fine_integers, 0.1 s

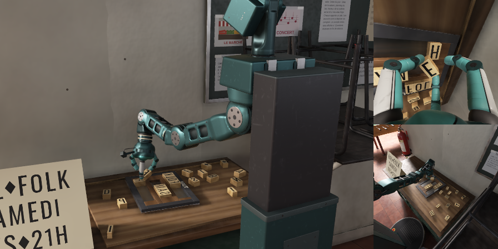R 672 111 92, 36 -6 -93, 82 -45 35, 50, tips 0 -36 152, 26 15 151, -30 17 153. Base. Camera -847 669 765, 86 -43 -28, -45 -89 1
67153,11145,9201,24480,14890,4133,5000,0,-3562,15214,2564,1481,15122,-3003,1734,15259,0,0,0

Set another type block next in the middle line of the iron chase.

65807,8315,8944,27459,10381,2595,3511,0,-3194,15136,2548,1460,15117,-2556,1422,15152,23,0,4
